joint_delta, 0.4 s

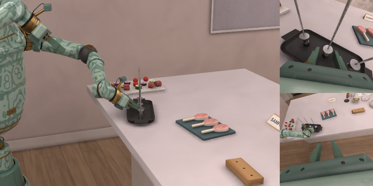R joints 113 46 -72 103 -107 86 -11, 525 -125 391, 48 52 -70, 74 -68 1, 34. L joints 80 31 -98 81 55 -107 -34, 636 307 31, 58 62 -53, 73 -68 0, 46. Torso joints 346. Base. Camera 1447 -1416 734, -40 86 -32, 91 42 -1

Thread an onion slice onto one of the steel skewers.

R500500500500500500500500 L534520562631630302576500 B500500500
